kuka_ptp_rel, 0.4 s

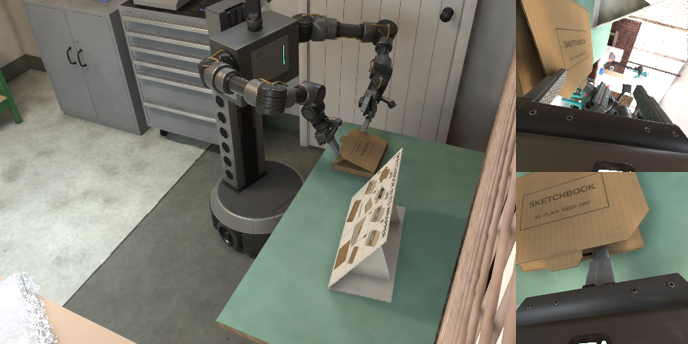R joints 99 10 -110 113 -65 -29 -10, 532 -35 798, 48 18 -86, 35 -94 0, 0. L joints 78 52 -103 113 4 6 -17, 549 100 889, 35 -91 -20, 7 -19 98, 110. Torso joints 599. Base. Camera 1519 -1311 2062, -58 50 -65, 69 72 -6

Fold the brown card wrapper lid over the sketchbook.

R: PTP_REL {A1 0.30, A2 0.12, A3 0.16, A4 0.15, A5 -0.14, A6 0.29, A7 0.09}
L: PTP_REL {A1 -1.43, A2 -0.22, A3 -0.21, A4 -0.14, A5 0.78, A6 -0.17, A7 -1.29}
L: GRIP(109.8)
